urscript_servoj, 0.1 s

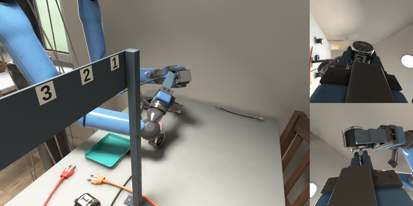R joints -13 14 67 128 -81 12, 514 64 275, 6 81 58, -46 54 -71, 15. L joints 5 -3 97 111 -55 -9, 554 85 273, 61 -71 34, -23 25 94, 56. Torso joints 710. Base. Camera 702 -648 558, -29 83 -48, 94 34 2
servoj([-0.2310, 0.2445, 1.1708, 2.2427, -1.4191, 0.2097]) # right
rq_move(214) # right
servoj([0.0819, -0.0511, 1.6996, 1.9409, -0.9561, -0.1616]) # left
rq_move(102) # left
set_torso([0.710])
set_base([0.000, 0.000, 0.0000])

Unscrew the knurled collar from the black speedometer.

servoj([-0.1445, 0.2739, 1.3656, 1.8235, -1.4836, 0.2268]) # right
rq_move(255) # right
servoj([0.0792, -0.0527, 1.7038, 1.9393, -0.9484, -0.1582]) # left
rq_move(128) # left
set_base([0.000, 0.000, -0.0001])
